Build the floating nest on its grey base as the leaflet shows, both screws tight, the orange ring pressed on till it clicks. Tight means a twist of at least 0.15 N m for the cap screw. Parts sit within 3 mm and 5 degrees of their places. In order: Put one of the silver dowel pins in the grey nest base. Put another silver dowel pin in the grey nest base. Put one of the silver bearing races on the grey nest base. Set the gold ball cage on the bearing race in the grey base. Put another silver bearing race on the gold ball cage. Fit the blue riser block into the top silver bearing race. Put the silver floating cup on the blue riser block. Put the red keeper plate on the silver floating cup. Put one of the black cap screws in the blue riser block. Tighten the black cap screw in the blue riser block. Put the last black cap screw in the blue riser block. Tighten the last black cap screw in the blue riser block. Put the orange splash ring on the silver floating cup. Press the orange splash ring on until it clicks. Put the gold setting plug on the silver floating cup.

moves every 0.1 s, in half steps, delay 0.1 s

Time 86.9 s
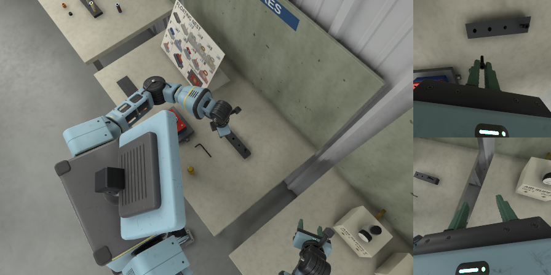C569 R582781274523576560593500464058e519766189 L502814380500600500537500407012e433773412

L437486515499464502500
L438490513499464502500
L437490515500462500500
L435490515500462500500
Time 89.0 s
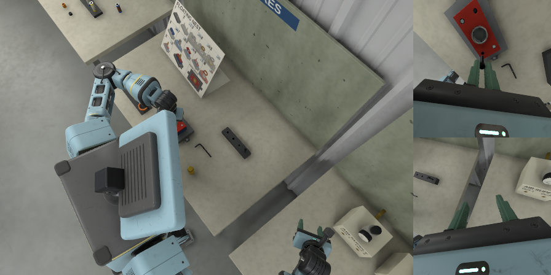C569 R582781274523576560593500464058e519766189 L449815392500600500599500489012e381769428

L504524501
L502526501
L502524501
L500524500
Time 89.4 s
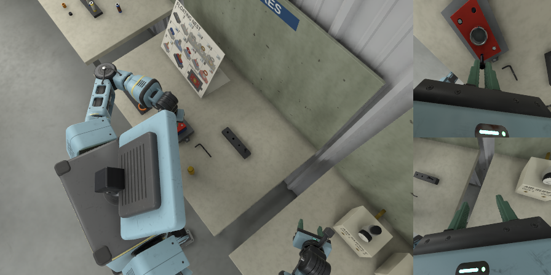C569 R582781274523577560593500464058e519766189 L449819392500600500599500488012e381771427

L500526500
L500532500e498504499
L500536500
L500534500
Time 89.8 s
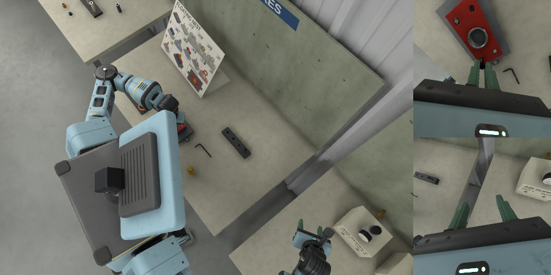C569 R582781274523576560593500464058e519766189 L449825392500600500599500488012e380773427

L500530500
L500518500
hold
hold
